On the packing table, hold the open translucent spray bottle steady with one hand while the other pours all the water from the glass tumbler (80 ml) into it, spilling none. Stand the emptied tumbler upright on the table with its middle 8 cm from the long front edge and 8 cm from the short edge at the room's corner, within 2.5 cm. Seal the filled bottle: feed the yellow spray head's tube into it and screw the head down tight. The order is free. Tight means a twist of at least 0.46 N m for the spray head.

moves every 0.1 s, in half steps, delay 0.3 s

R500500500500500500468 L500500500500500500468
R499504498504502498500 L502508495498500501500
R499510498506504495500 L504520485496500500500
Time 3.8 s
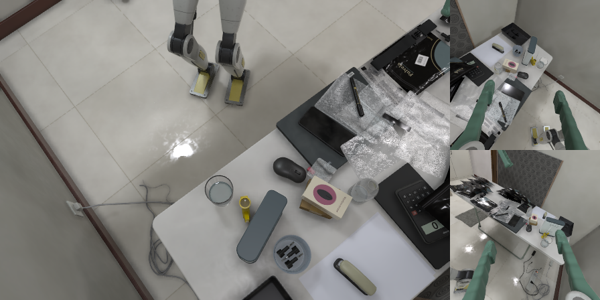C571 R440632392575550457474463411124e314619433 L574633365460573444411483542124e620599477

R499518494511508490500 L507536472492500502500
R498526492518512487500 L509554463489500501500
R495536489527518483500 L514572449486502502500
R494546487534522478500 L515586438481502502500
R495554485538524473500 L519594432479500503500e508542485
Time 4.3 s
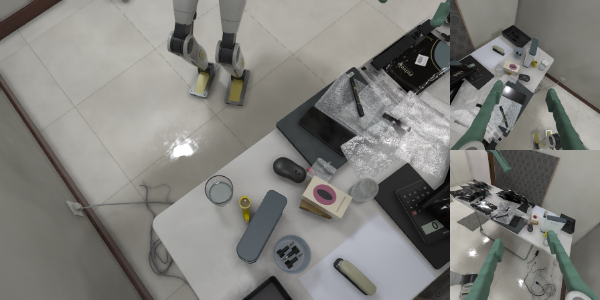C571 R440636391576549457466473410092e313624434 L576640359460570441411485543092e621603477

R494562483541528470500 L520596433479498503500e508542479
R494564483545530468500 L520596433478498501500e507538468
R494564483545530468500 L520596433478500501500e509536463
R493564481545530468500 L519596432478500501500e508536452
R493564481545530468500 L521596431480498500500
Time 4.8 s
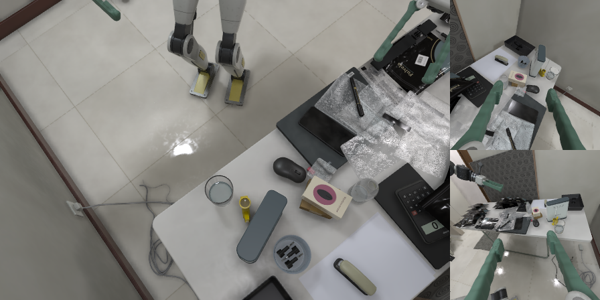C571 R438652386578544455442524422092e311641441 L581668339457555429412491547092e623614471

R494562483543528469500 L518594434480498500500
R492560484543526469500 L516592440480498500500
R493558485541524470500e504544542 L512590446485498500500
R495554485539522471500e504538538 L505590454489498501500e492520402
R495554485537522471500 L500588458491498500500
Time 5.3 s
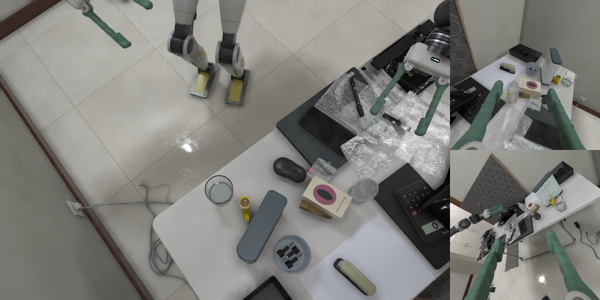C571 R437668382578540453439565454092e312659451 L585692323456543421412497548092e624621452

R493560485541522470500 L497582466
R493562481544524466500 L492574473
R493564481546524465500 L490556483
R492564484546524465500 L491534491e481518460
R493562485546524465500 L496516497
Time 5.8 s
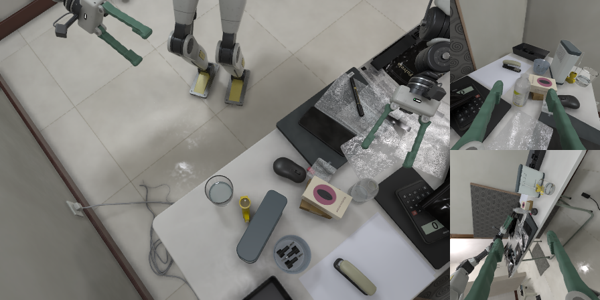C571 R435686377579535450461592503092e314670461 L584716312456538419412500548092e618625421

R495562485546522465500
R494562483545522464500
R493564481545522464500
R493564481547520465500
R494562483547520465500 L500500500
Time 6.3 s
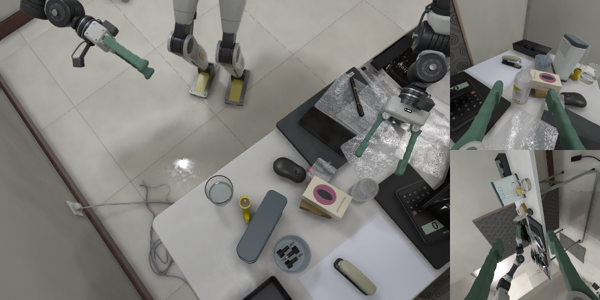C571 R433702373580530448495589544092e320681469 L583719311456538418412500547092e616627416

R494564483547518463500
R494564483547518463500
R494564483547518463500
R492562482546518465500e529526506
R492558484542516467500e529522504
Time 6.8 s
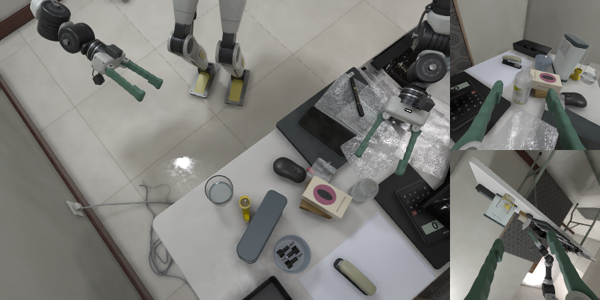C571 R431719368581525446533556576092e328690473 L583719311457538418412500547092e616627416

R496550486537516471500
R497542488531512477500
R496532491524510480500
R497524493516508488500
R498514496510504493500
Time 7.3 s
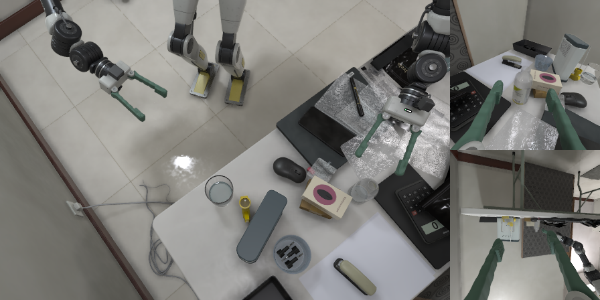C571 R430735363580521444556509582092e337697474 L583719311457538418412500547092e616627416

R499506498505502497500
R500502500
R500500500500500500500
hold
L499502498500500500494
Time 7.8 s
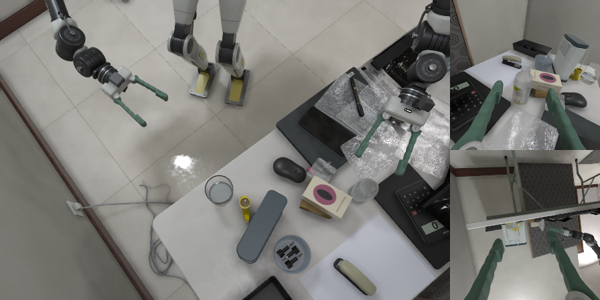C571 R429738362579521443559500581092e339698474 L583719311456538418412500547092e616627416

L497508488
L492516477
L484526461e479528464
L479532450e475542461
L476532449e475544465
L475526452e476538472
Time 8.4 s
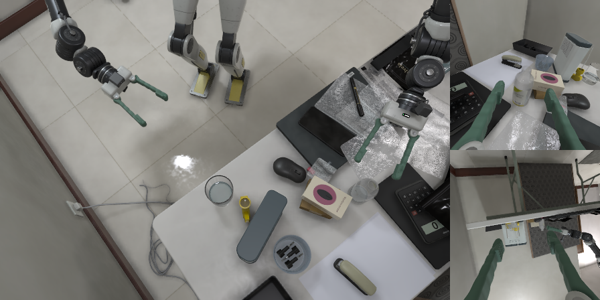C571 R429738362579521443559500581092e339698474 L581723306456538418412500547086e613630410

L480518463
L486512474
L493506485
hold
hold
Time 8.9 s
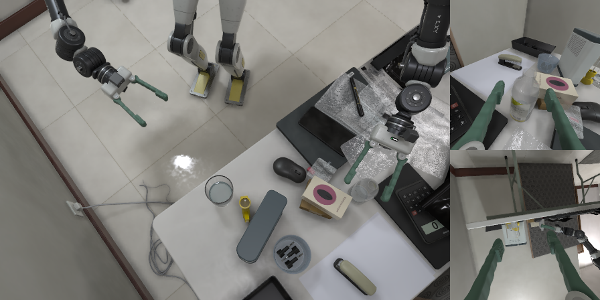C571 R429738362579521443559500581092e339698474 L575729295456538418412500547086e607639403

L500500500500500500464
hold
hold
hold
hold
hold
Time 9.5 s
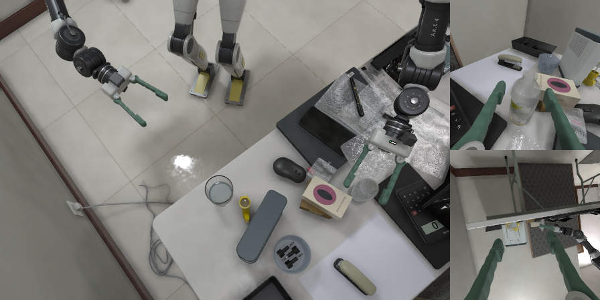C571 R429738362579521443559500581092e339698474 L575730294456538418412500547063e606639402

hold
hold
hold
hold
L502484504
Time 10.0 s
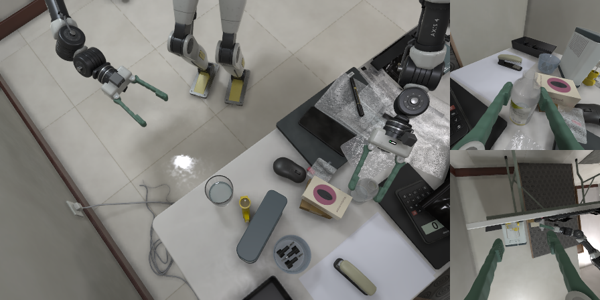C571 R429738362579521443559500581092e339698474 L575730294456538418412500547053e606639402

L503468507
L506446513
L500430520500502500500
L481422531500506500500
L458426542500514500500
L433442547498520501500
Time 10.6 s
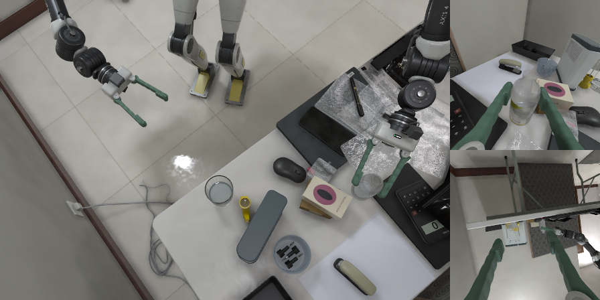C571 R429738362579521443559500581092e339698474 L576719297456538418412500547053e612631409

L416462546498522501500
L404482540500522500500
L402492535501522502500
L398502532501524502500
L397504530500524500500
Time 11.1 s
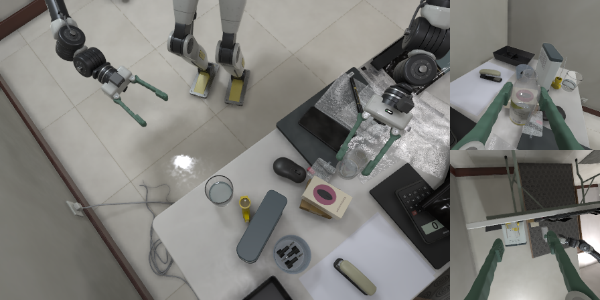C571 R429738362579521443559500581092e339698474 L554705310442537427422500562053e618624420

L397506530500522500500
L397506530500522500500e482508462
R500500500 L400506531500522500500e481504460
L399506529500522500500
L398512532502522499500
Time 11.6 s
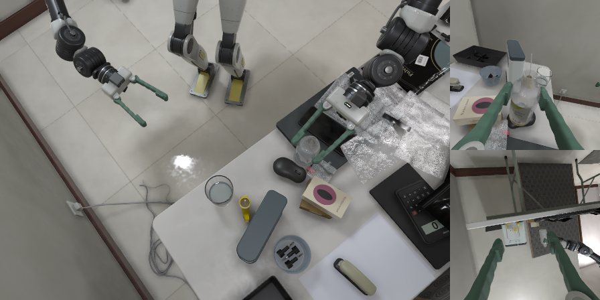C571 R429738362579521443559500581092e339698474 L526706319428537441437500577053e615626413

L401514533500520500500
L401514533501520502500
L402518535500520500500e462516447
L404522536500518500500e458518447
L403524534500516500500e453522447
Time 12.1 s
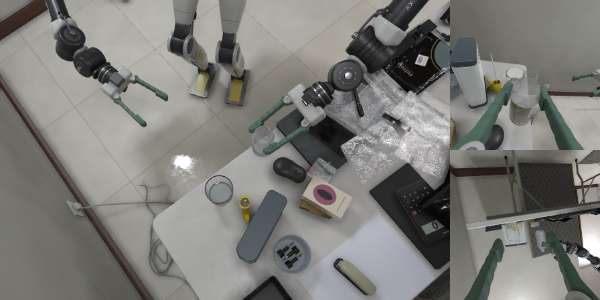C571 R429738362579521443559500581092e339699474 L501709327419537455451500587053e607630401

L406528535500516500500
L407530537500518500500
L409532536500516500500
L409534538502516499500
L409536538500514500500e436532457
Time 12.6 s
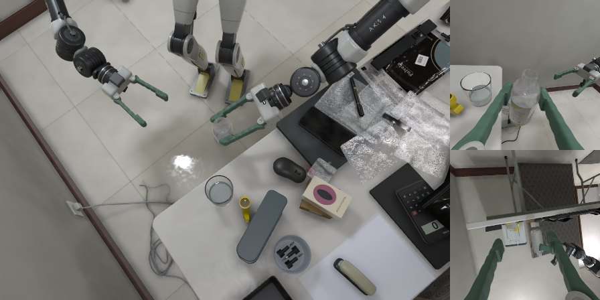C571 R429738362579521443559500581092e339698474 L474717337412537469467500594053e594637387

L411538537500514500500
L419534534500512500500
L431528528500510500500
L452520520500508500500
L469512514500506500500
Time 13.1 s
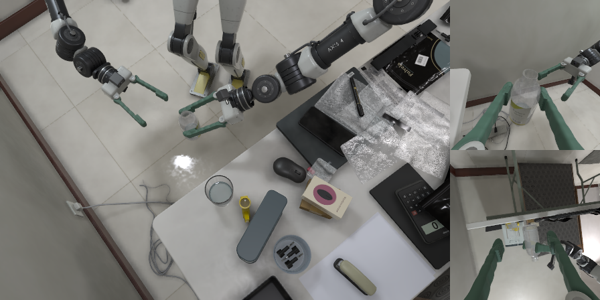C571 R429738362579521443559500581092e339698474 L448728348409537482481500598053e576647376

L487506506
L497502504
hold
hold
R514504491500500500494
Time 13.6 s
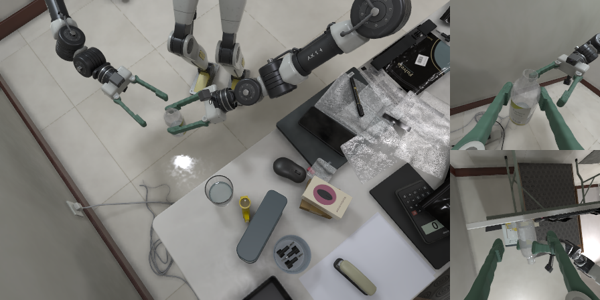C571 R429738362579521443559500581092e339698474 L442730351408537486484500599053e570651374

R529508482
R548512471
R557514462
R559516461
R554514464
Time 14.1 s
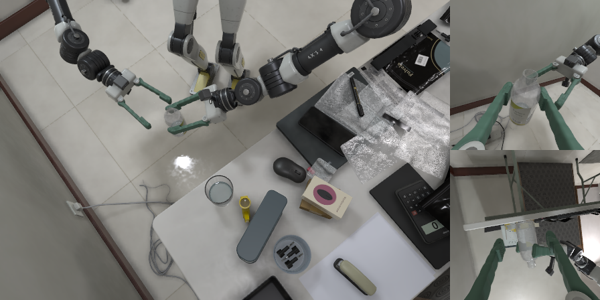C571 R435739359579521443558500581086e344700470 L442730351408537485484500599053e570651374

R542510472
R528506480
R515504491
hold
hold
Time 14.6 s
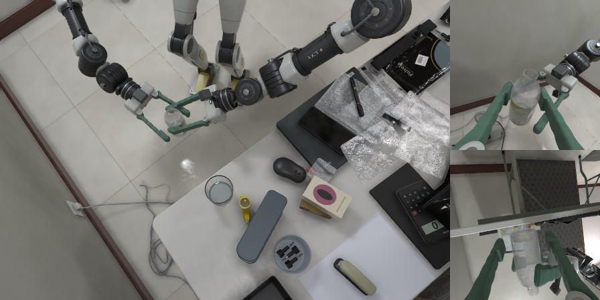C571 R448743350579521443558500581086e356702460 L442730351408537485484500599053e570651374

R498500501500500500461
hold
R500500500
hold
hold
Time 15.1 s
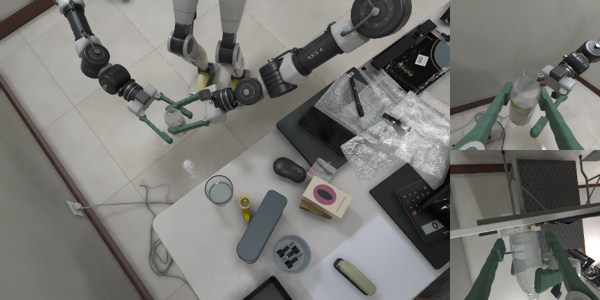C571 R449743349579521443559500581086e356702460 L442730351408537485484500599053e570651374

hold
hold
hold
R500500500500500500497
hold
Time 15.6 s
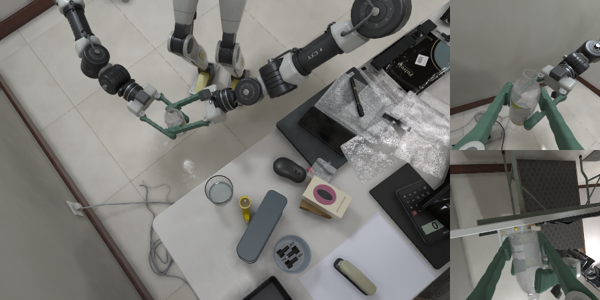C571 R449743349579521443559500581049e356702460 L442730351408537485484500599053e570651374

hold
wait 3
L500500500500500500531
hold
hold
hold
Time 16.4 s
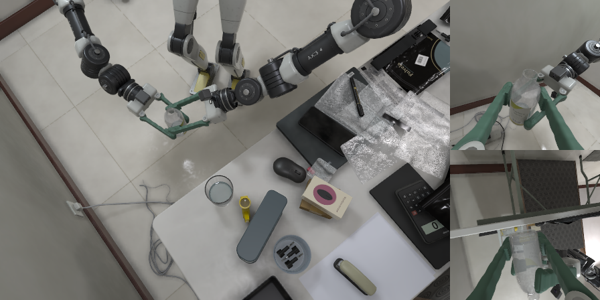C571 R449743349579521443559500581049e356702460 L442730351408537485484500599054e570651374

hold
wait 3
L507496501
L519488502
L538474506e535470508
L560464510500498500500
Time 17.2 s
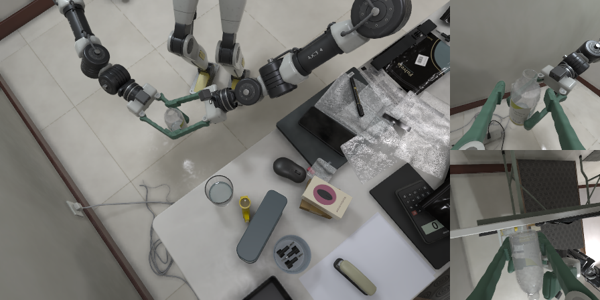C571 R449743349579521443559500581049e356702460 L443730351408537485484500599084e571651375

L568456504502492499520
L567456493503482496500
L553462477505470496500
L538474463506458495500
L527480454507450492500e511498508
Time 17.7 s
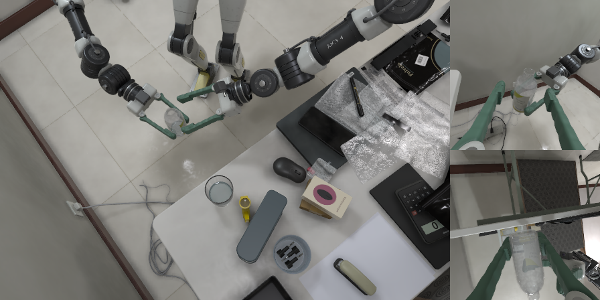C571 R449743349579521443559500581049e356702460 L458720351410539479477499597092e586641381

L526482452507446492500e496502497
L529488449506446493500e487508491
L531496448506446493500
L532506445508446494500
L533516443507446492500
